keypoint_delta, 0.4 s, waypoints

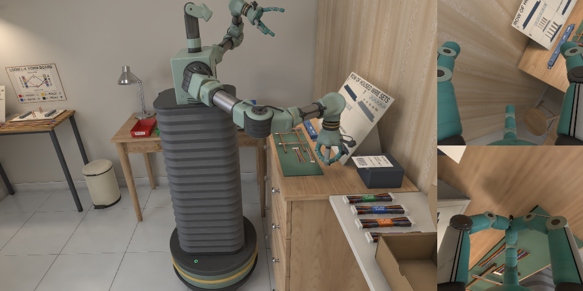R 370 611 1000, 0 100 0, -100 0 -9, 3, tips 0 -10 133, 7 6 133, -7 6 133. L 267 159 1644, 75 49 -44, -61 25 -75, 142, tips 0 82 147, 71 -41 147, -71 -41 147. Base. Camera 1588, -4 45 89, 100 9 0

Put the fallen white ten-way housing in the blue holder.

R505484576495499511512500492t500504498i497496496m504495496 L500500500500500501500500501 B500500500
